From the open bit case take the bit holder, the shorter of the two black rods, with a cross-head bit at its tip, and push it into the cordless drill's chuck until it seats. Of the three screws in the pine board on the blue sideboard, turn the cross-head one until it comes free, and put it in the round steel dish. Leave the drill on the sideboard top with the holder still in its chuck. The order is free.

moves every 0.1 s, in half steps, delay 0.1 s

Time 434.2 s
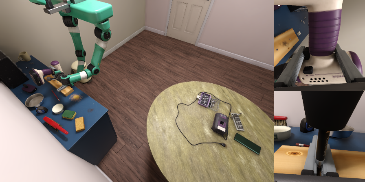C552 R312733436440497420420500560005e355695531 L317684453423516562506406533064e408684455

hold
hold
hold
hold
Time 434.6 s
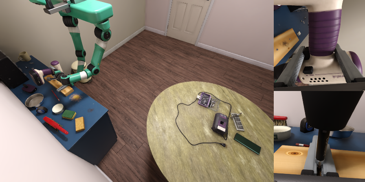C552 R312733436440497420420500560005e355695531 L317684453423516562506406533064e408684455

hold
hold
hold
hold
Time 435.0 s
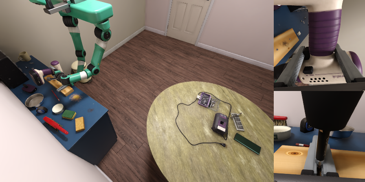C552 R312733436440497420420500560005e355695531 L317685453423516562506406533064e408684455

hold
hold
hold
hold
